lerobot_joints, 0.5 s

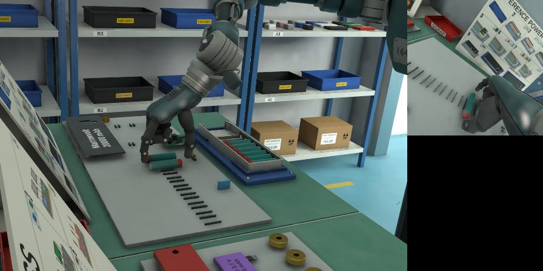R joints 94 29 -114 90 53 -55 81, 646 -61 41, 1 1 -100, 100 -3 1, 51, tips 15 2 124, 15 92 125, 6 43 74, -10 40 66, -21 39 59. Torso joints 662. Base. Camera 987 770 419, -42 -84 -35, -90 42 7
{"j1.pos": 93.9, "j2.pos": 29.5, "j3.pos": -113.8, "j4.pos": 89.7, "j5.pos": 53.4, "j6.pos": -54.9, "j7.pos": 80.8, "grip.pos": 53, "thumb_x.pos": 15.1, "thumb_y.pos": 1.7, "thumb_z.pos": 124.4, "index_x.pos": 15.1, "index_y.pos": 91.8, "index_z.pos": 125.4, "middle_x.pos": 6.4, "middle_y.pos": 43.5, "middle_z.pos": 73.9, "ring_x.pos": -9.5, "ring_y.pos": 40.2, "ring_z.pos": 65.8, "little_x.pos": -21.1, "little_y.pos": 39.0, "little_z.pos": 59.4, "t1.pos": 661.5, "forward.pos": 0.0, "left.pos": 0.0, "turn_left.pos": 0.0}

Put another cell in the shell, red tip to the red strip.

{"j1.pos": 92.3, "j2.pos": 29.4, "j3.pos": -113.9, "j4.pos": 88.9, "j5.pos": 52.1, "j6.pos": -53.3, "j7.pos": 80.6, "grip.pos": 27, "thumb_x.pos": 15.6, "thumb_y.pos": 19.2, "thumb_z.pos": 123.9, "index_x.pos": 15.5, "index_y.pos": 74.4, "index_z.pos": 124.9, "middle_x.pos": 6.4, "middle_y.pos": 43.5, "middle_z.pos": 71.4, "ring_x.pos": -9.5, "ring_y.pos": 40.2, "ring_z.pos": 63.3, "little_x.pos": -21.1, "little_y.pos": 39.0, "little_z.pos": 57.4, "t1.pos": 661.5, "forward.pos": -0.1, "left.pos": 0.0, "turn_left.pos": 0.0}
